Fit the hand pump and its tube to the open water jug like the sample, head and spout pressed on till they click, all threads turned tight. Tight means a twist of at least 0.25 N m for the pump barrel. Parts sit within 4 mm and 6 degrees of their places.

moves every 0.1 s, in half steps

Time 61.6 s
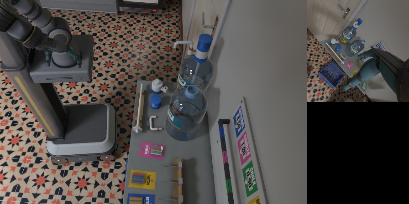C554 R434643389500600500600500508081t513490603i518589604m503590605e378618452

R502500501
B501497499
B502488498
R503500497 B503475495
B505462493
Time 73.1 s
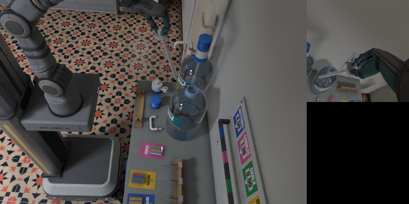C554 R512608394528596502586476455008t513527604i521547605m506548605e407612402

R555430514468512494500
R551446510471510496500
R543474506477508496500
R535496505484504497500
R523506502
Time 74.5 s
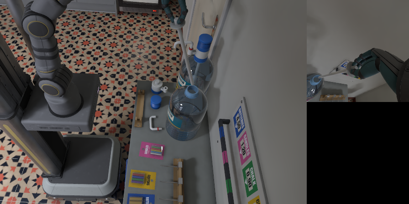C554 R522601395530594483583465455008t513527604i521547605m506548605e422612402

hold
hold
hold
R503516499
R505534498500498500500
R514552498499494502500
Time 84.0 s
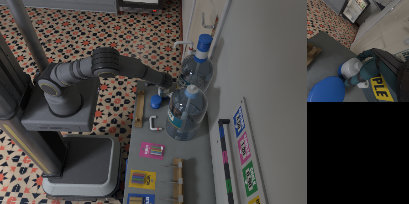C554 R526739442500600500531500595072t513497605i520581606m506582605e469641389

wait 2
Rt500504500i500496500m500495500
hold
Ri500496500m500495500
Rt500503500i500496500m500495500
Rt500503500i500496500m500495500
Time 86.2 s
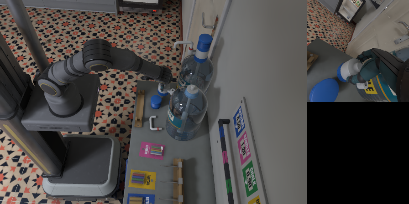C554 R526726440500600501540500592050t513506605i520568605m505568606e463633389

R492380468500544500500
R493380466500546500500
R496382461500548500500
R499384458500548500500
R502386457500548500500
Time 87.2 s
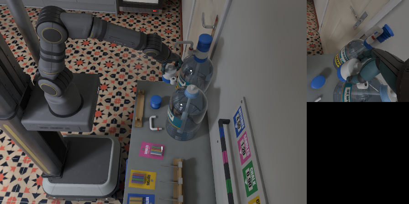C554 R528681423500600501588499548050t513506605i520568605m505568606e432613399

R538404431499548502500
R544408428500548500500
R550414419500548500500
R554420415500550500500
R556430415498548499500t499519498i500491499
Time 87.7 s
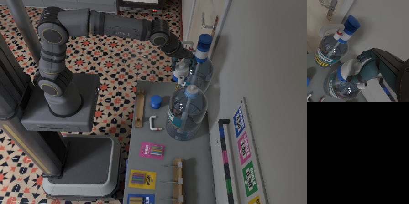C554 R537665409500600501598500519050t513506605i520568605m505568606e433614398

R555442417498544499500
R549462426498538499500
R543484434500532500500
R533508451500524500500
R520526470500516500500
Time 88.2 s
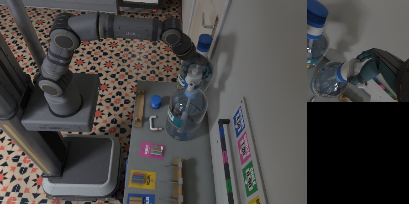C554 R547658395500600501600500492050t511506605i521568605m506568606e442617396

R509530484t502520498m499489497
R502522495
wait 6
R500498500
hold
hold
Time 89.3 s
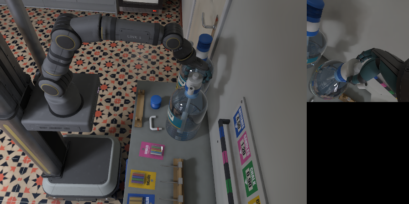C554 R547662394500600500599500490050t512506605i521568605m505568605e443617396

R503504499498500499500
R503510499496500498500
R503518499
R501522498
R501522498
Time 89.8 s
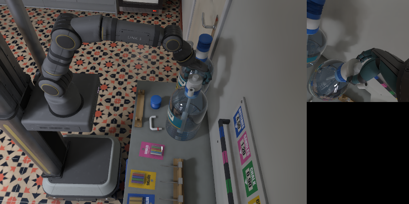C554 R548665394501600499599499490050t512506605i521568605m505568605e443617396

R501518498
R501514498
R500508500
hold
hold
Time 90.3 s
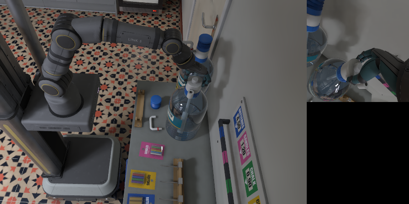C554 R548667393501600499599499490051t512505605i520569606m505569605e443617396

R500500500
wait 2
Rt501510500i499495500m500495499
R500502500t500501500i500499500m500499500
Rt500499500i500501500m500501500
R500500500t500499500i500502500m500501500
R500498500t500498500i500502500m500502500
R501494498t500497500i500503500m500503500
R501478498t501492500i500510500m500511500
R501462498500498500500i500511500m500511500
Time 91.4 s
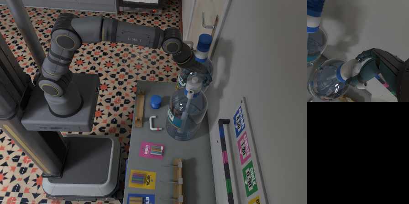C554 R548666394501600499599499490061t512500605i520574606m505574606e443617396

R501440498500492500500t501496500
R501428498500484500500
R499436497500472500500
R498454499502462501500
R498470499502454501500
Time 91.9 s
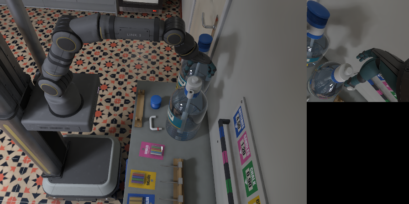C554 R548654394501600499600499506073t513496605i520582606m505582605e444618395

R498480499502450501500
R499486497502452501500
R499490497502454501500
R501498498502458501500
R501508498500464500500
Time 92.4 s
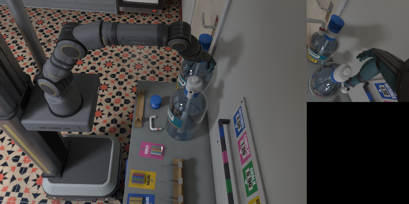C554 R547652393500600500594500534073t513496605i520582606m505582605e447620390

R500526500500474500500
R498540499
R498534499
R499520497500498500500
hold
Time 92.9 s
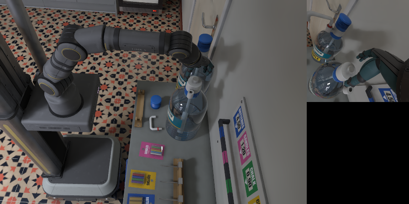C554 R547658393501600500589500545073t513496605i520582606m505582605e448621388

hold
hold
hold
R500514500
R502528501501500503500
R502540501
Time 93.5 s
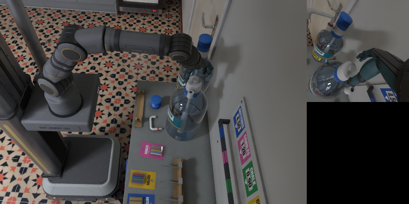C554 R547660393500600500589500545073t513496605i520582606m505582605e448621388

R503544499
R501540498
R499532497
hold
R500510500
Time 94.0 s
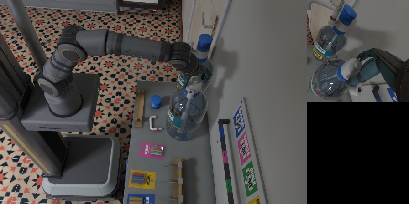C554 R547667393499600500589501545073t513496605i520582606m505582605e448621388

R500502500
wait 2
Rt500502500i500498500m500498500
Rt500505500i500496500m500495500
hold
Rt500504500i500496500m500495500
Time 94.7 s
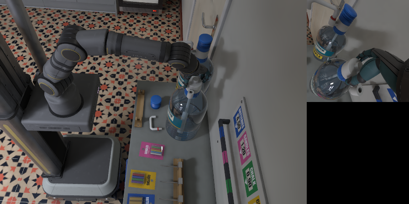C554 R547667393499600500589501545066t513500605i520578606m505578605e448621388

Rt500504500i500496500m500495500
Rt500504500i500496500m500495500
Rt500504500i500496500m500495500
Rt500504500i500496500m500495500
Rt500504500i500496500m500495500
Rt500504500i500496500m501500500
Rt500499500i500500499
Rt500506500i499498500m500496499
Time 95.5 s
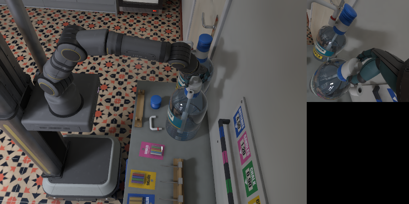C554 R547667393499600500589501545053t513506605i520571605m506572606e448621388

Rt500514499i499494500m500491499
Rt501520498i499491500m500489498
R500498500
R501486498500504500500t501520497i499490499m500488498
R500474500500508500500
R500470500501518498500
R500468500499530497500
R498474499499538497500
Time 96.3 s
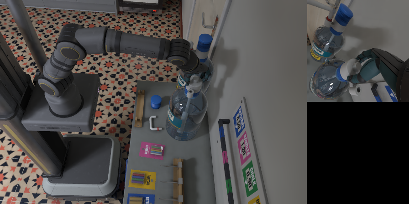C554 R548665393499600500592500540049t513508605i520570605m505570606e447620389

R498482499500544500500
R501494498500548500500
R501494498500550500500
R501498498500550500500
R500498500500550500500
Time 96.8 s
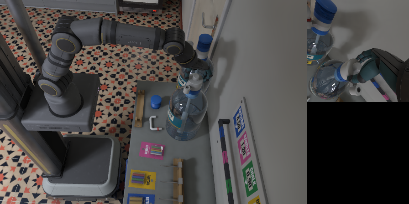C554 R547662393500600500600500510049t513508605i520570605m505570606e443618394

R500498500500548500500
R500496500498548499500
R501496498498546499500
R501498498498544499500
R501498498500538500500
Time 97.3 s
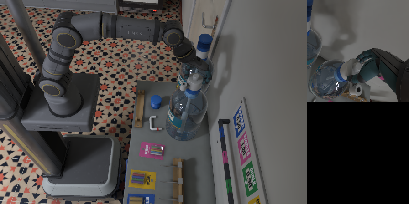C554 R547662393500600500597500477049t513508605i520570605m505570606e443617398

R500502500500532500500
R501502498500526500500
R500500500500520500500
R501500498500514500500
hold
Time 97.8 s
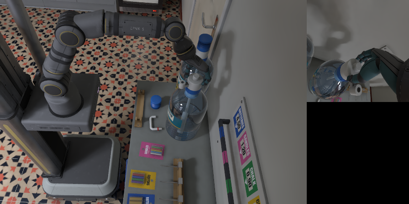C554 R547662393500600500590500457049t513508605i520570605m505570606e444618400

hold
hold
hold
R498504499500504500500
R498508499500506500500
R498510499
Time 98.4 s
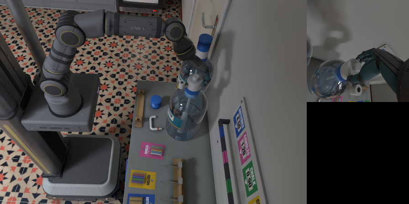C554 R547663393500600500589500454049t513508605i520570605m505570606e444618401

R498512499
R500512500
R501512498
R501510498
R501508498
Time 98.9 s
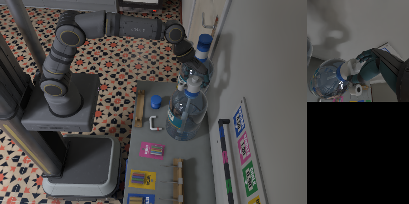C554 R547665393500600500588500453049t513508605i520570605m505570606e444618401

hold
hold
R498500499
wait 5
R500502500500510500500
R500502500500524500500
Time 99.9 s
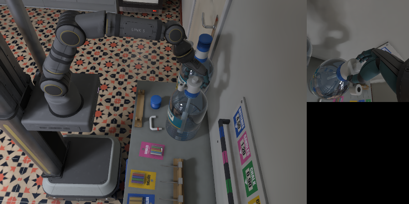C554 R547666393500600500588500452049t513508605i520570605m505570606e444618401

R500502500502544501500
R501502498500564500500
R501502498500578500500
R501502498500588500500
R499502497500586500500
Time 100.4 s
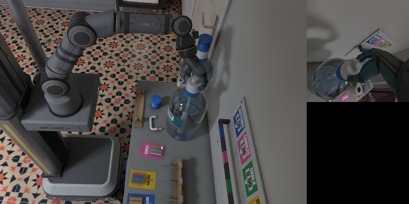C554 R547666393500600501556501417049t513508604i520570605m505569605e451622405

R498502499498574499500
R498504499498554499500
R498502499498532499500
hold
hold
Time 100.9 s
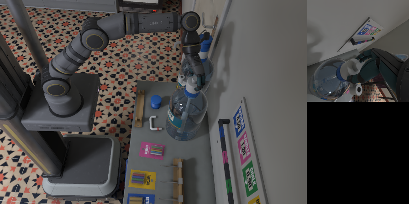C554 R547666393501600500529500404049t513508604i520570605m505569605e459629409

hold
R501502498
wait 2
R501500498t501515499i500493500m499492499
Rt500505500i500498500m500497500
Rt500499500i500501500m500501500
R500498500t500499500
R500492500t500499500i500502500m500502500
R500482500t500498500i500503500m500502500
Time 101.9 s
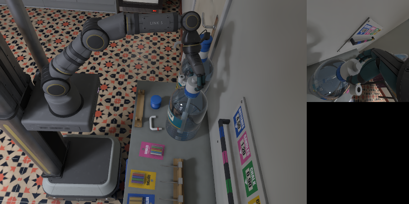C554 R547666393500600500529500404054t513505604i521572605m505572606e459629409

R498470499t500495500i500506500m500506500
R496462498t500492500i499508500m500508500
R490466498498492499500t500494500
R482476496495484498500t500497500
R471482496491476496500
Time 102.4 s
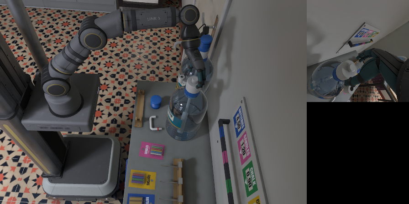C554 R546660393501600498533498406069t513498605i520580605m505580606e458628409

R461486493487470494500
R457486494487468494500
R454488495487466494500
R458490496487468494500
R462490496489470495500
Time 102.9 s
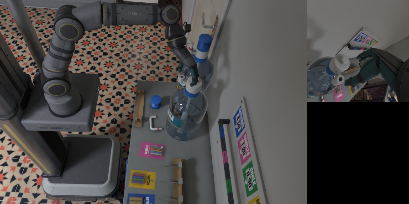C554 R538658392506599491551489415069t513498605i520580605m505580606e442617407

R469492497491476496500
R474492495493480497500
hold
hold
R498498499
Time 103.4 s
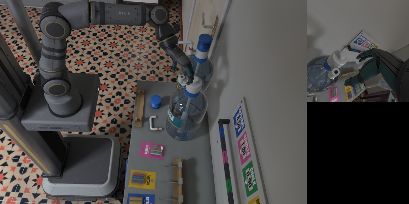C554 R533656391510599487561483423069t513498605i520580605m505580606e433614404

R500500500500498500500
hold
hold
hold
Rt504503501i500502499m500501500
Rt527518500i501512497m500509500
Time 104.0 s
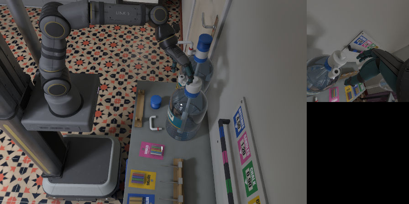C554 R533656391510599487562483423069t516500605i520581605m505581606e432614404

Rt545541489i502524490m500523497
Rt543560473i502531483m499534491
Rt515568461i502526482m499534485
Rt490554466i501516487m499526483
Rt483532479i500508492
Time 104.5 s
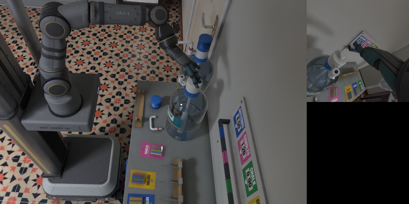C554 R533656391510599487562483423029t556580567i523617585m504625590e432614404

Rt489512493i499501500m499505495
Rt496496504i494482515m499482512
Rt495482511i491454524m499441516
Rt486471510i494433519m501417489
Rt474465502i498441506m502432465
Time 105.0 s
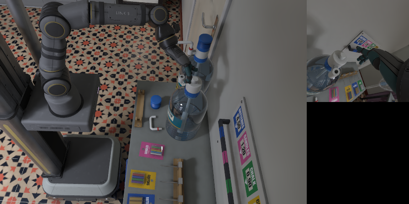C554 R533656391510599487562483423000t546575572i514578607m502570602e432614404

Rt473464497i501462498m503467463
Rt477463496i501483497
Rt480464494i500490498m500498494
Rt479463492m500500495
R501508498t481464493i499491498
R502522496t482464492i499491498m500500498
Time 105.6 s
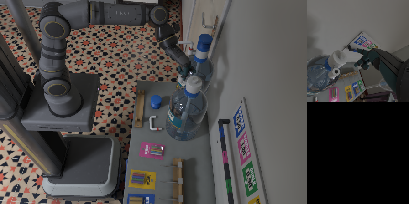C554 R533656391510599487562483423000t540574576i512553607m505537564e432614404

R501540498499500497500t482463491
R500556500t483464491i498491498
R499556506t483462490
R499546513t483462490
R503530528500494500500t485463491
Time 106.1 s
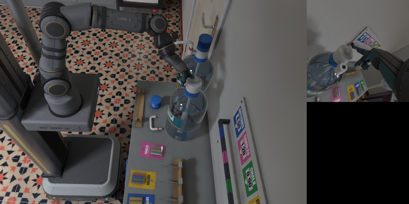C554 R533666392511598486562482423000t541574576i512553607m505537563e433614404

R510516546500484500500t485462490i497492498
R524506559500472500500t486463490
R539502564500466500500t486463491
R554500555502462501500t485461489
R569502542502462501500t486463491i498491498
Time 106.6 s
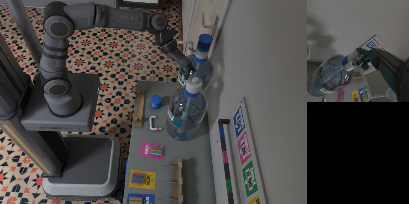C554 R538668403513598488574482435000t541574576i512553607m505537563e435615406

R578500522500462500500t486463490i498489497
R581500501500462500500t485462490i498487497
R579500481500462500500t486463491i498487496
R573500460501462498500t486463491i498487496
R560500444501462498500t486463491i499486495
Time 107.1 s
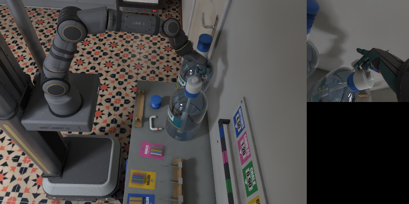C554 R552668405515599492587483454000t541574576i513549607m505537563e445618406

R547502429501462498500t485462490i498488496
R527500420501464498500t485462490i498489496
R510500415501464498500t486463491i499489496
R487500417501462498500t486463491i499488496
R467500422500462500500t485462489
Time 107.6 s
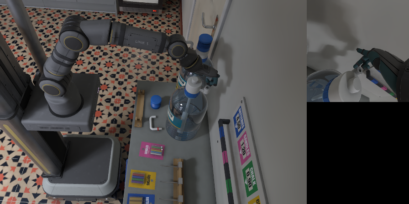C554 R559668389517598497596483480000t541574576i513545606m505537563e447620396

R451498434500462500500t486463490
R435498449500462500500t486463491
R426500469500462500500t484462490i500487495
R421500486500462500500t485464491i500488496
R422500509500468500500t486463490i500482492
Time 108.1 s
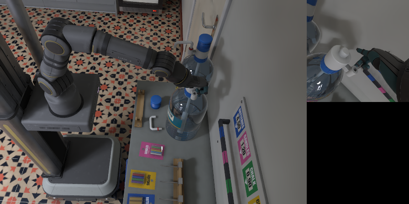C554 R547668380518598501598482506000t541574576i513545606m505537563e437616389

R426500528500478500500t484462490i499483492
R437500548t484462490
R450500563t482463490
R468502571t482465491i494494497
R487502578t482465491
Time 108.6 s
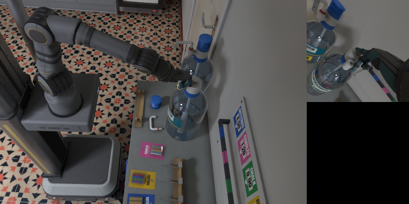C554 R535668389518598503597482515000t545573575i517531600m505537563e426612396

R509502578t482465491i496497499
R527500576t483465491i496497498
R546500564t482465490i496496497
R561500554t483466491i494496497
R572502535t483466491
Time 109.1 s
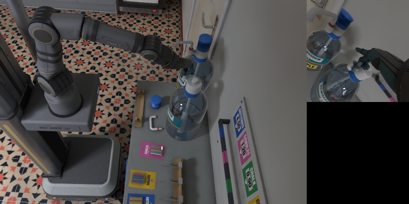C554 R539669403517598503597483515000t545573575i516530600m505537563e430613396

R580502516t482465490
R582502493t482465490
R580502474t483467491i497498498
R569502454t483467491i495497498
R556502440t482466490i496498498
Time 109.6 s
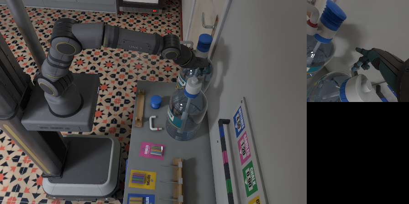C554 R555669403517599503597483515000t545573575i517530600m505537563e444619391

R537500427t483467491i497498498
R520500421t483467492i497498498
R499500419t482466491i496504502
R480500423t483467491
R461500430t483468492
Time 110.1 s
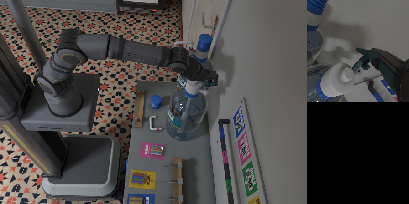C554 R558669388517598503597482515000t543574576i515535602m505537563e448622385

R447502439t483465491i496501500
R431502458t484465491i496497498
R421500475t485467492i496496498
R420500497t486466491i499492497
R422500517t484465490i499490496
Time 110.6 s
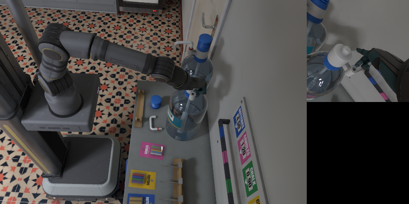C554 R546669380518598503597482515000t542574576i514544606m505537563e436616385

R434500530t486466491i502486495
R450500532t486466491i499484493
R469496525t484464490i498485493
R484484515t485466491
R495464506500500504500t484467492
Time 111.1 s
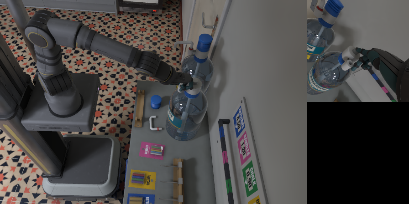C554 R536669385518598503597482515000t544573575i518532601m505537563e428613393

R499444502498500510500t482465490i497503501
R514436508498500514500t482466491i496506503
R537442521497500521500t483467492i494508503
R559460535496500523500t485466491i495502500
R571480541496500523500t484466491i496499499e593540454
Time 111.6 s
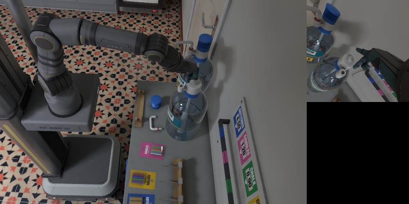C554 R539658388508600501598492516000t543574576i514543605m505537563e433615390

R562494537497502516500t485466491i496498499
R540500523t483465491
R519500511t485467492
Rt485466491
Rt484465491
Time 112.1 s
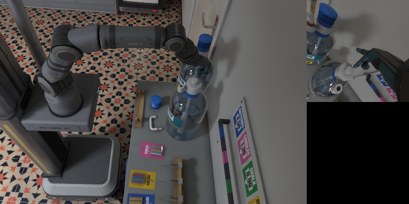C554 R547657393500600500599500515000t542574576i513546606m505537563e444619386

Rt484465490i497494498
Rt485465491i496497499
Rt486466499i496504500m500500503
Rt483458516i495517501m499504519
Rt484447524i496530499m499521535
Rt482429529i500533497m499541537
